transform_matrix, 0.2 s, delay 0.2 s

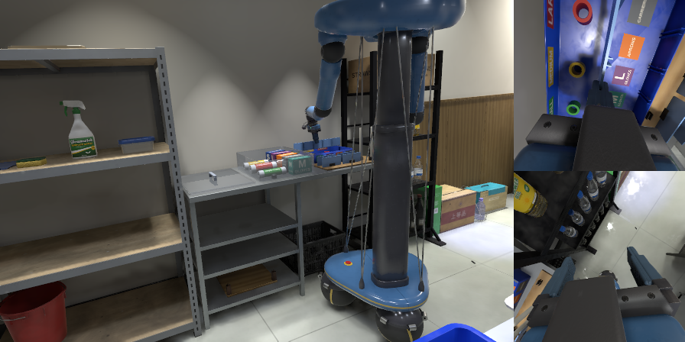R 434 -419 1056, 37 -21 -91, -50 -87 0, 94. L 631 169 924, 6 -17 -98, -94 -34 0, 3. Base. Camera -1512 728 1234, 97 -5 -22, -7 -99 -7
right matrix: 0.786 -0.498 0.366 0.434 -0.451 -0.867 -0.211 -0.419 0.423 0.001 -0.906 1.056; gripper: 0.094
left matrix: 0.330 -0.942 0.058 0.631 -0.927 -0.335 -0.167 0.169 0.176 0.001 -0.984 0.924; gripper: 0.003
base: 0.000 0.000 0.000

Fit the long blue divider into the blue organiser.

right matrix: 0.786 -0.498 0.367 0.434 -0.451 -0.867 -0.211 -0.420 0.423 0.000 -0.906 1.056
left matrix: 0.327 -0.943 0.059 0.630 -0.929 -0.332 -0.161 0.172 0.172 -0.003 -0.985 0.918; gripper: 0.000
